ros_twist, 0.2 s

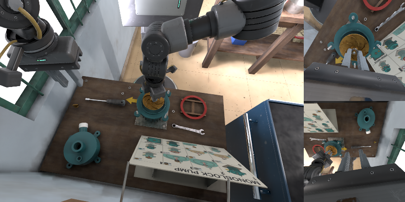R 558 -243 441, 0 0 -100, 8 -100 0, 28. L 468 -24 196, 0 0 -100, 93 37 0, 19. Base. Camera 770 -37 758, -45 1 -89, -1 100 1

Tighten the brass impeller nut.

right_twist: {linear: {x: 0.000, y: 0.000, z: 0.000}, angular: {x: 0.00, y: 0.00, z: 0.00}}
right_gripper: {position: 0.028}
left_twist: {linear: {x: 0.002, y: 0.005, z: -0.002}, angular: {x: 0.00, y: 0.00, z: 0.00}}
left_gripper: {position: 0.000}
cmd_vel: {linear: {x: 0.000, y: 0.000}, angular: {z: 0.00}}
